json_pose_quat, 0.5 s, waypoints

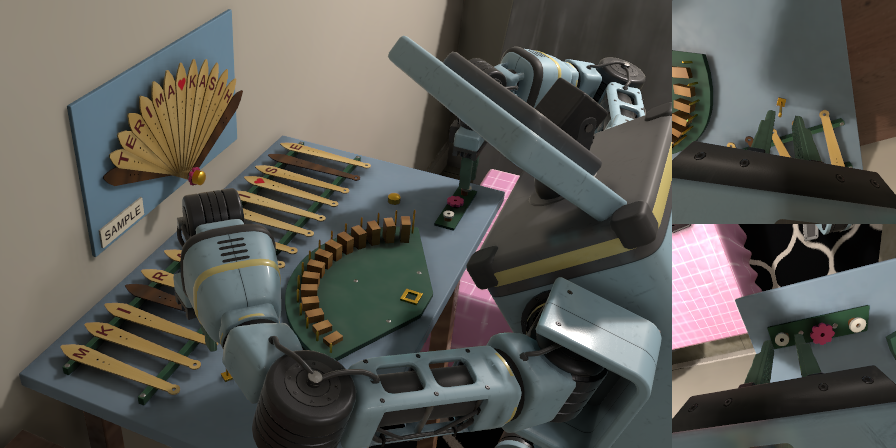R 378 -364 844, 0 0 -100, 0 100 0, 31. L 545 291 885, 0 -1 -100, 57 82 -1, 25. Base. Camera 45 1042 1700, 33 -75 -57, -91 -42 3
{"right": {"position": [0.378, -0.364, 0.844], "rotation": [0.002, 0.000, 1.000, 0.000], "gripper": 0.031}, "left": {"position": [0.545, 0.291, 0.885], "rotation": [0.001, 0.298, 0.955, -0.006], "gripper": 0.025}, "base": [0.000, 0.000, 0.000]}

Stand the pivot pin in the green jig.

{"left": {"position": [0.544, 0.285, 0.854], "rotation": [0.000, 0.307, 0.952, -0.006]}}
